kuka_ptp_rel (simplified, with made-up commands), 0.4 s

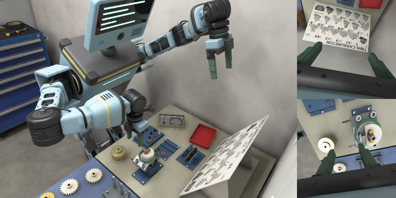R joints 133 37 -97 119 -79 86 -9, 421 -129 156, 0 1 -100, 100 0 0, 55. L joints 153 9 -84 44 -85 107 -144, 622 126 472, 32 0 -95, 0 100 0, 110. Torso joints 383. Base. Camera 894 -598 833, -54 62 -57, 74 67 3

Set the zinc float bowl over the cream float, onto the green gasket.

R: PTP_REL {A1 -4.96, A2 3.72, A3 -4.53, A4 14.72, A5 -9.14, A6 -4.36, A7 10.90}
L: PTP_REL {A1 -0.25, A2 0.31, A3 0.00, A4 0.66, A5 0.04, A6 -0.13, A7 0.35}
SET_torso({t1 1.6})
